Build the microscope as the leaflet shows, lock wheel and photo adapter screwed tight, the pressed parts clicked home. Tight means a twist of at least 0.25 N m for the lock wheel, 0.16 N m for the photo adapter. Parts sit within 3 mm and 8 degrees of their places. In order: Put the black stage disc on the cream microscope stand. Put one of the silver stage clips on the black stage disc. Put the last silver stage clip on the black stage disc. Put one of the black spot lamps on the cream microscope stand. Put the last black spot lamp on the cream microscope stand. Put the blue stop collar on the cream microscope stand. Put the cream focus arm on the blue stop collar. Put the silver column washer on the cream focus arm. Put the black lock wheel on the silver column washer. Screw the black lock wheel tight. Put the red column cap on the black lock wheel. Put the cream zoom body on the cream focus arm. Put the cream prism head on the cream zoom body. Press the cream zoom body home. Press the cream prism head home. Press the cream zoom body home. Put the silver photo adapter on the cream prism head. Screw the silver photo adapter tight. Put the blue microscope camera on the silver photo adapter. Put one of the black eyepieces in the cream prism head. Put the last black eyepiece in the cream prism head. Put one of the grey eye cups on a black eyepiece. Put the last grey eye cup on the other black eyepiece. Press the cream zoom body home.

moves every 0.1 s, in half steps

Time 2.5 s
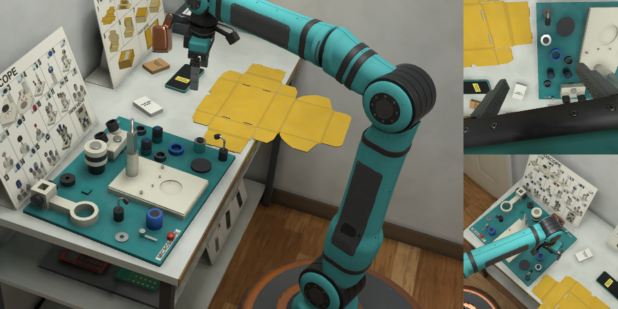C539 R499735618500600500482500402110

R502498498
E490506
E465522
E434541
E411555
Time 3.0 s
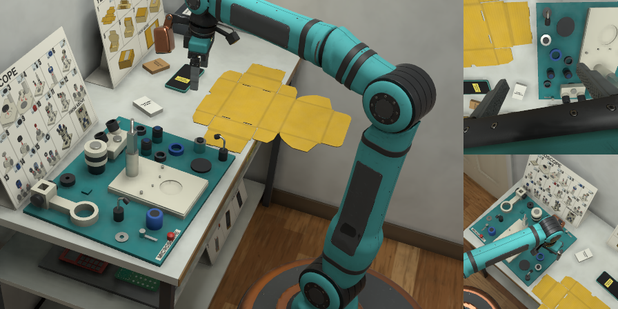C539 R499736618500600500482500402110

E407557
E425546
hold
hold
hold
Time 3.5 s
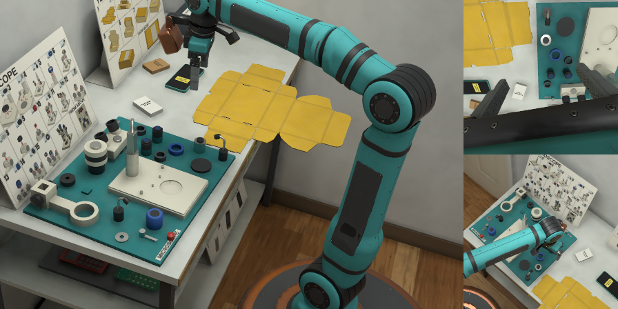C539 R499735618500600500482500402110

hold
hold
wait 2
R503502493500494500466
R504510489500488500500
R507520481500480500500
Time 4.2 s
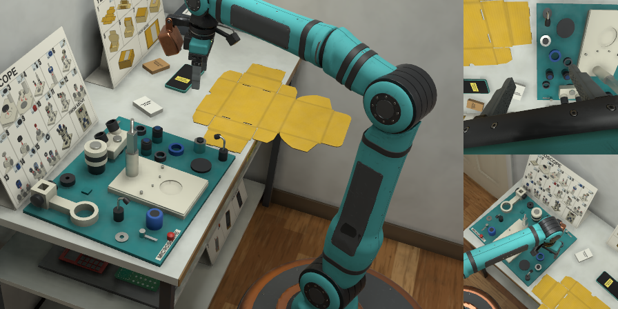C539 R499737617500600500486500401077

R508528472500474500500
R509538464500464500500
R512544459500458500500
R512550455500452500500
R513552454500450502500
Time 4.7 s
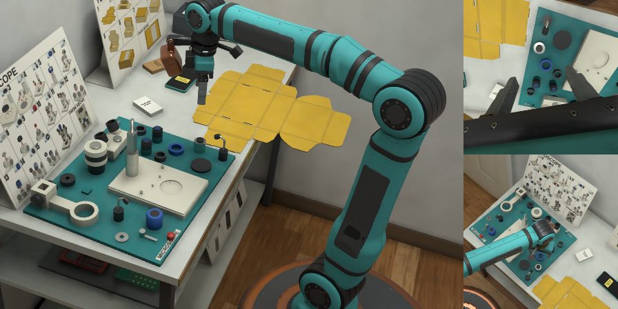C539 R501745610500600500513500401076

R512552455500450502500
R511552455500450500500
R513552456500452500500
R512552454500450500500
R512554453500450500500
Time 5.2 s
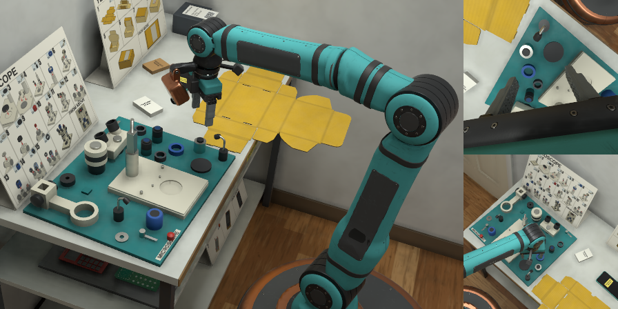C539 R503756601500600500546500411076

R513558453500452500500
R513566457500456500500
R513574463499460502500
R508576473499472502500
R506572484499484502500
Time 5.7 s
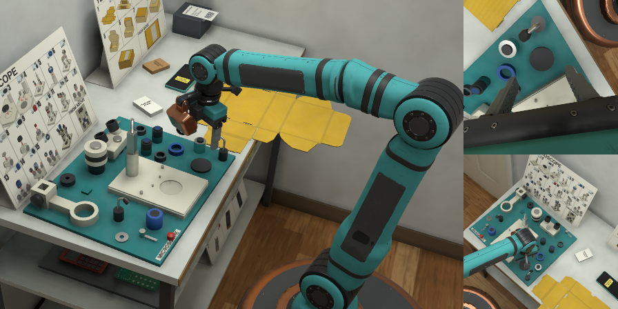C539 R505771593500600500569500428076

R504558493
R503544497500498500500
R501526499
hold
hold
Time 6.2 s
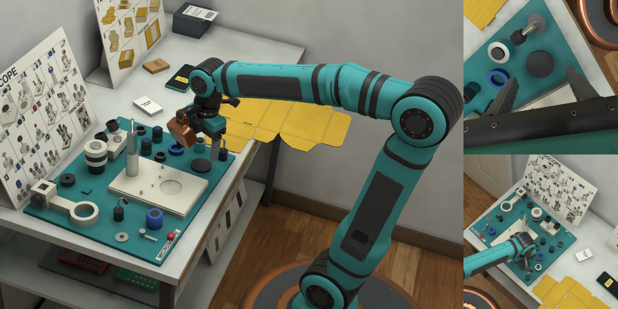C539 R505778593500600500570500429076

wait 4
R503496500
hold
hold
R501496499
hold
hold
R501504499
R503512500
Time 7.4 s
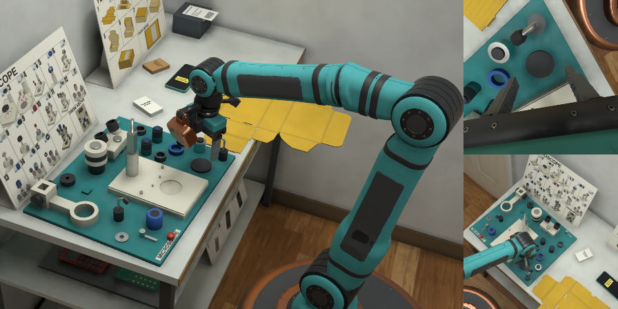C539 R505778593500600500570500429076

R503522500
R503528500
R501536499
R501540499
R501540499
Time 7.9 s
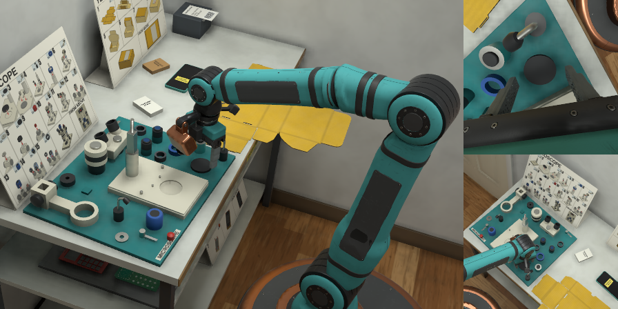C539 R505785593500600500570500429076

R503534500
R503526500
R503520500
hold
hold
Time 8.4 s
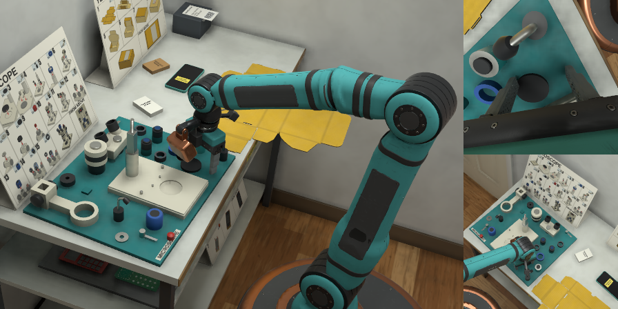C539 R505790593499600500570500429076

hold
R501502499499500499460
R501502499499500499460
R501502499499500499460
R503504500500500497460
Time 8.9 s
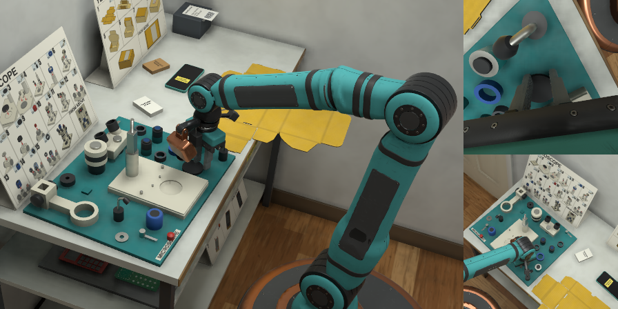C539 R505790593500600500570500429018

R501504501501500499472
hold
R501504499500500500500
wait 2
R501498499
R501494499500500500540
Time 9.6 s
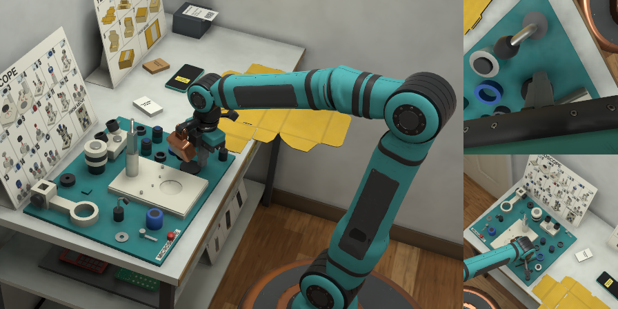C539 R505790593500600500570500429000

R501486499500500500540
R499476499500500500540
R493470496500496500540
R487468493500494500528
R480476489500486500500
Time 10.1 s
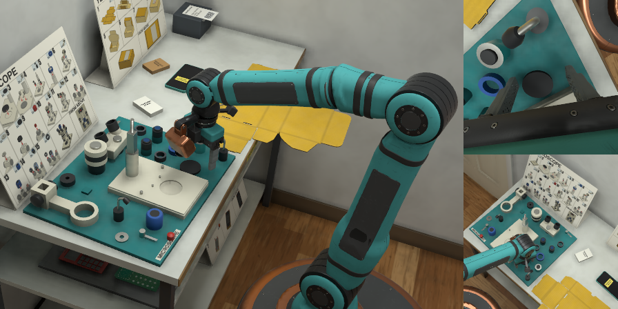C539 R504785593500600500572500430076

R473486487500480500500
R469500485500478500500
R470512487500478500500
R478520490500484500500
R489526493500490500500
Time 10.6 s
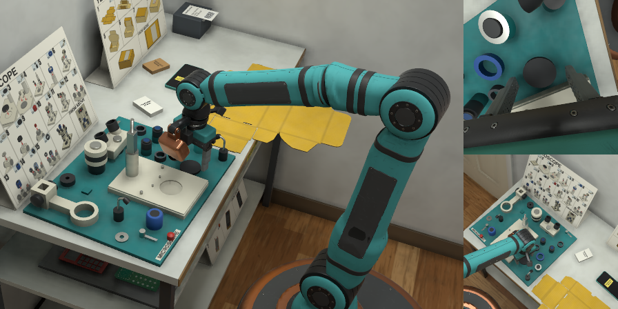C539 R498787590501600500581500441076

R496526498
R499524498
R500518500
R502514499
R502508499
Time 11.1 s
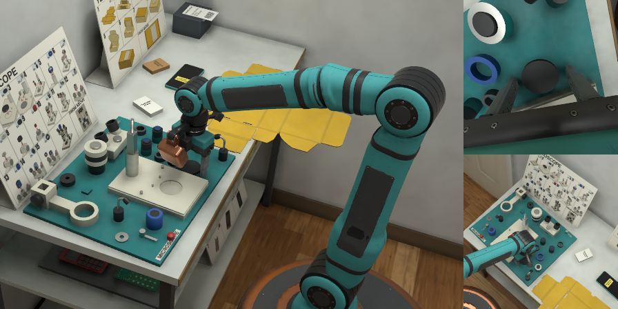C539 R497791590501600500581499442076

hold
hold
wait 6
R502494499
R502490499
R502490499
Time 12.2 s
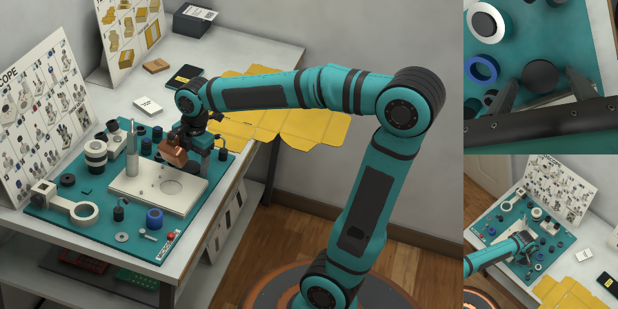C539 R498791590501600500581500442076

R502492499
hold
R502496499500498500460
R502498499500498500460
R502498499500500500460
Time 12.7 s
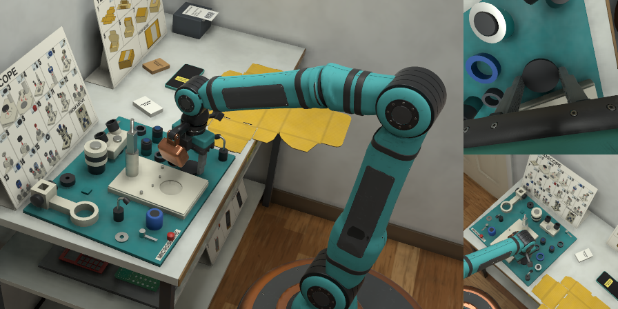C539 R498791590501600500582500442056

R502498499500500500490
R502498499500500500490
R502498499500500500490
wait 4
R502486499
R502474499
R502456499
R500444493
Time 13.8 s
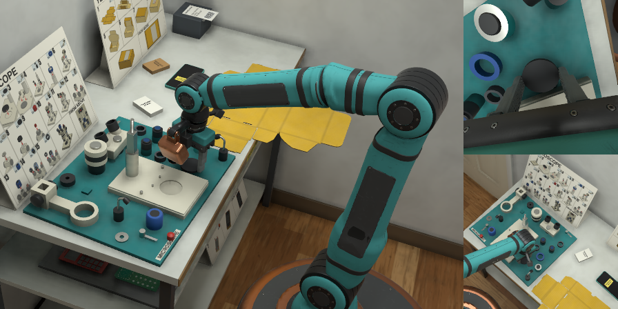C539 R498787590501600500582499442056

R490442473
R479450446
R468468424
R463486413
R462498412498500501500
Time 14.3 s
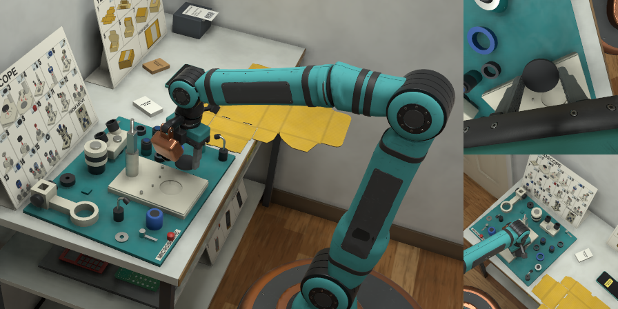C539 R493779580501600501582500442056

R464502415
R470506423
R476508436
R483516456
R490520475
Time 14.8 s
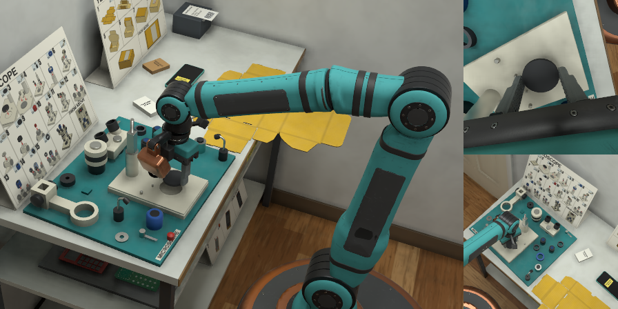C539 R487781565501600500582500442056

R496516488
hold
hold
hold
R500500500
R498502501
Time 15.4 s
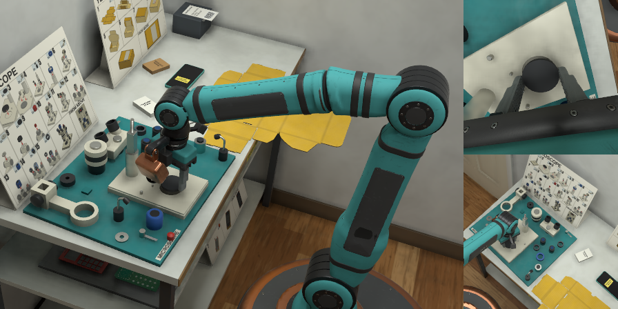C539 R486783564500600500582499442056

R497506502
R497508502
R498510501
R500508500
R503508500
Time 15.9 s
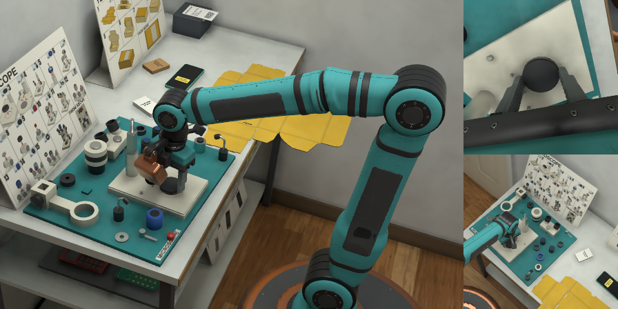C539 R485785564500600500582499442056

R503506500
R503506500
R502504499
R502504499
R502504499
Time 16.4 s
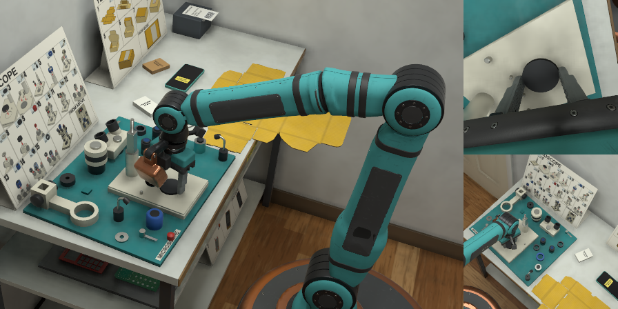C539 R486786564500600500582499442056

R502504499
R502504499
hold
hold
R502498499
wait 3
R502498499500500500515
R502498499500500500512
hold
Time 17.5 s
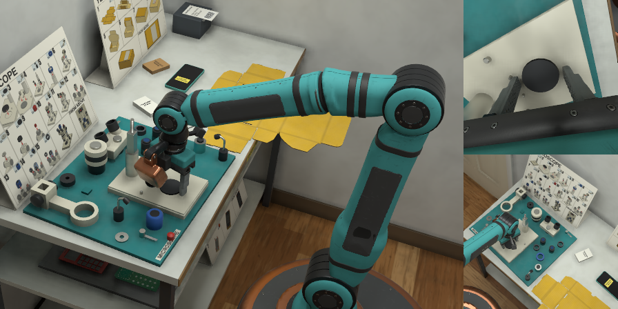C539 R486787564501600500582499442071

hold
hold
hold
R503488500
R502476499501500502460
R500456497
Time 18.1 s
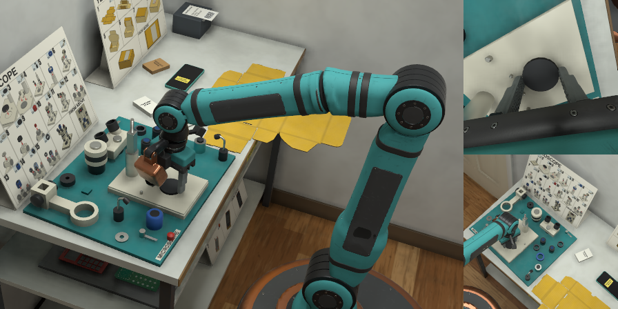C539 R486785564500600500582500442056

R497442490500502500500
R489440464500506500500
R478450432500512500500
R470468408500516500500
R466484395500520500500
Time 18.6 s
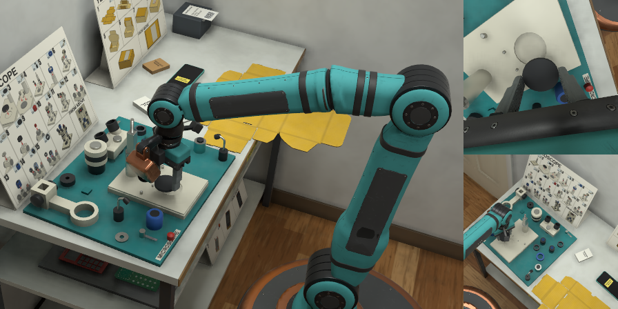C539 R482775553500600501578500437056

R464494391498520501500
R464498389498522501500
R464498388499520501500
R465504390499520501500
R470524405497518500500
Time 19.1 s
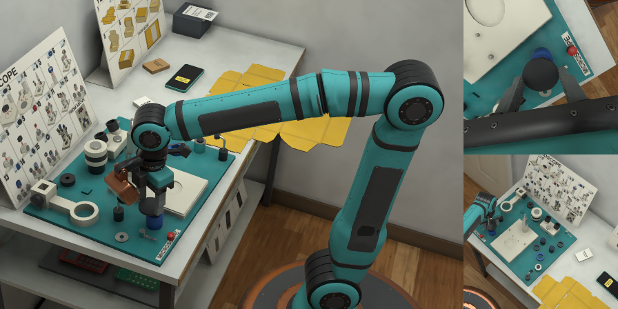C539 R474775531500600501568500426056

R478546427497514500500
R486562455
R493566478
R498556493
R501542498
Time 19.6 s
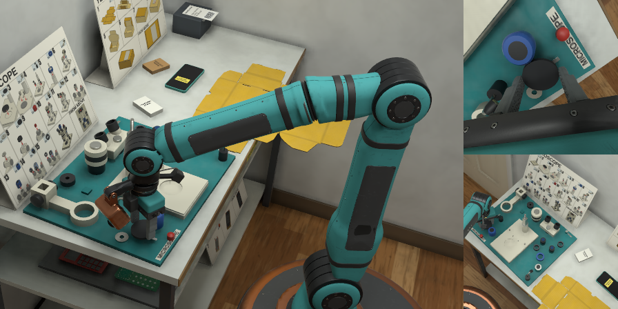C539 R472786524500600500564500423057

R503530500
hold
hold
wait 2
R500508500
R500494500
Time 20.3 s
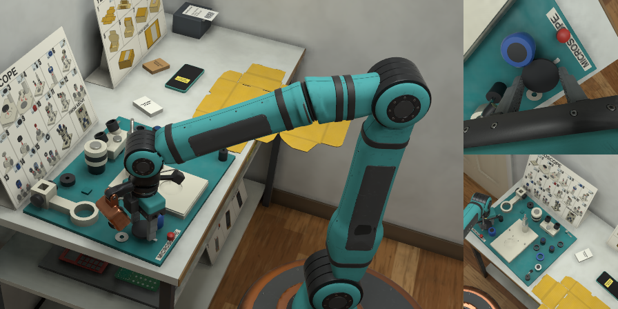C539 R472787524501600500564500423056

R500470500
R503446503
R510426519
R518424541
R526444569
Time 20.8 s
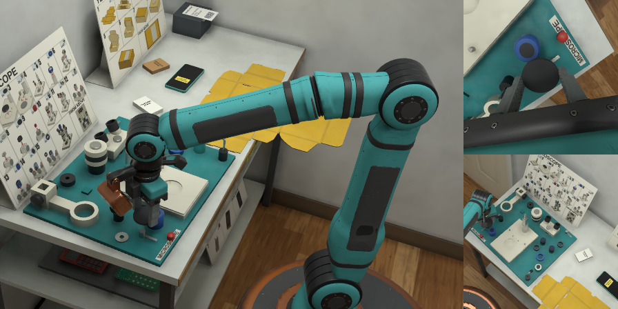C539 R473776528500600499564499423056

R534468588
R538486602
R541494607
R541498610
R540500609
